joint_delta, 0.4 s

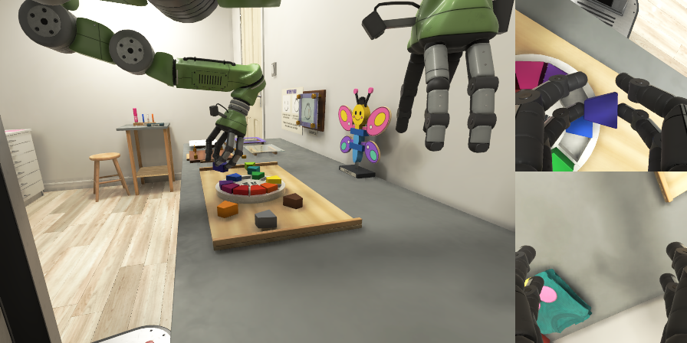R joints 25 7 62 41 56 -142 -18, 524 -408 218, 0 0 -100, 66 75 0, 126, tips 18 -74 147, 18 74 147, -18 74 147, -18 -74 147. L joints -10 -10 70 25 64 -143 -2, 398 109 88, -45 -5 -89, -33 94 11, 27, tips 18 22 146, 18 -22 147, -18 -24 147, -18 24 147. Torso joints 748. Base. Camera 195 -614 258, 40 88 -27, 91 -42 -2

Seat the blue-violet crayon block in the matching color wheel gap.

Rm500500500r500500500 L517466535480511624678501t500500500i500500500m500511497r500490497 B500500500
